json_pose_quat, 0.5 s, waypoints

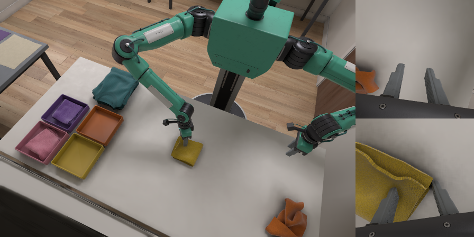R 519 -103 20, 17 12 -98, -78 -58 -21, 54. L 444 363 193, 9 -10 -99, -99 8 -9, 34. Base. Camera 977 18 1049, -47 -17 -86, -40 91 4
{"right": {"position": [0.519, -0.103, 0.020], "rotation": [0.094, -0.888, 0.447, -0.051], "gripper": 0.054}, "left": {"position": [0.444, 0.363, 0.193], "rotation": [0.001, 0.675, -0.735, 0.065], "gripper": 0.034}, "base": [0.000, 0.000, 0.000]}

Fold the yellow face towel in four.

{"right": {"position": [0.526, -0.098, 0.017], "rotation": [0.142, -0.882, 0.443, -0.077], "gripper": 0.045}, "left": {"position": [0.445, 0.362, 0.193]}}
